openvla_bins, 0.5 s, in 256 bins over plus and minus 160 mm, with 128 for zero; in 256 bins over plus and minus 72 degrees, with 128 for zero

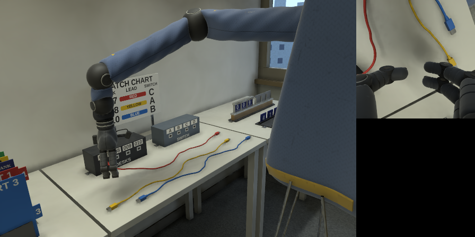R -241 202 1009, 7 96 29, 15 27 -95, 27, tips 0 -26 158, 15 24 160, -15 24 160. Base. Camera 565, -5 -95 -31

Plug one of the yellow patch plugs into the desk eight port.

147 166 75 126 67 110 46 128 128 128 128 128 128 128 128 128 128 128 128
